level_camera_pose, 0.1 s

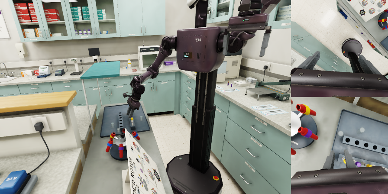R -148 538 1037, -41 91 -7, -48 -14 87, 27. L 353 75 601, 0 100 0, -72 0 70, 110. Base. Camera 684, -2 36 93, 100 5 0
R463635509459591493452486587027 L588519400500600500428500570110 B500500500

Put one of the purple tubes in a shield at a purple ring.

R464636521460591489458493591027
